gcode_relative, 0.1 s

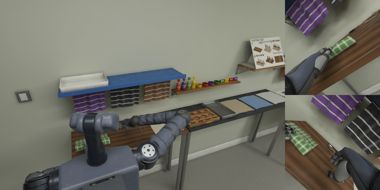R 547 -257 973, 20 3 -98, 97 15 21, 24, tips 15 27 124, 21 66 125, 4 66 125, -13 67 122, -27 69 109. L 539 -2 837, 48 -1 -88, -88 2 -48, 30, tips 56 -104 74, 27 -144 96, 5 -153 102, -18 -145 97, -40 -123 85. Base. Camera -493 20 1816, 83 -33 -45, -38 -93 -1

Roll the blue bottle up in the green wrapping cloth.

T1 G91 G1 X0.0 Y0.0 Z0.0 A0.0 B0.0 C0.0 S24.1
T2 G91 G1 X0.2 Y0.0 Z-1.8 A0.0 B0.0 C0.0 S29.2
